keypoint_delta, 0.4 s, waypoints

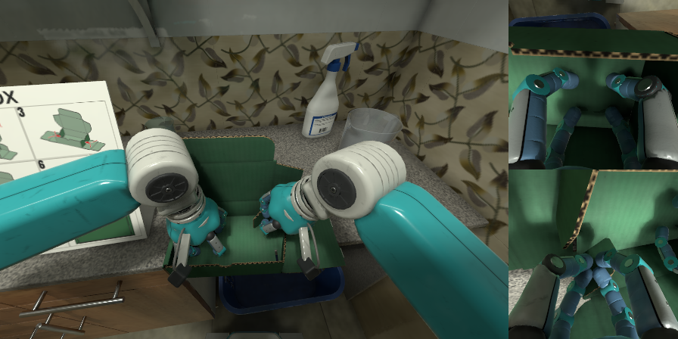R 33 336 203, -35 88 31, -68 -47 56, 5, tips 0 -10 123, 13 0 124, 0 8 123, -10 0 123. L -94 365 170, 6 100 6, -66 8 -75, 41, tips 0 26 125, 28 0 123, 0 -28 123, -28 0 123. Base. Head 0 45. Camera 384, 0 71 71, 100 0 0

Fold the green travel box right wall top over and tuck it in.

R479503493517499520507491526i498500499m500507502r500500500 L498509500507500507500499500t500499501i500500500m500500500r500500500 B500500500
